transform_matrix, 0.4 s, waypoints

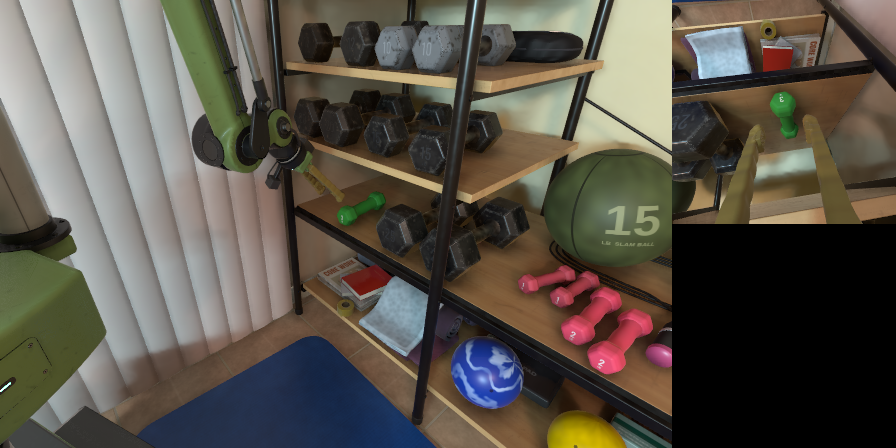R 140 770 563, 21 64 -74, -95 31 0, 53. Camera 521 9 930, -38 79 -48, 91 42 -2
matrix: -0.230 -0.951 0.206 0.140 -0.708 0.309 0.636 0.770 -0.668 0.000 -0.744 0.563; gripper: 0.053

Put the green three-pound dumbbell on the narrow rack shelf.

matrix: -0.232 -0.951 0.204 0.135 -0.716 0.309 0.626 0.756 -0.659 -0.001 -0.752 0.577
